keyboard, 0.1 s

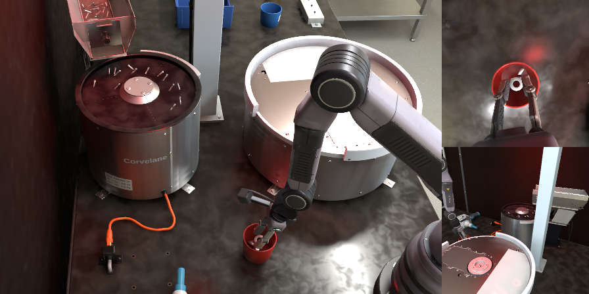R 143 952 631, -27 96 9, -3 -11 99, 22. Camera 1017, 4 73 69, 100 -6 0

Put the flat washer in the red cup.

> f2 x6
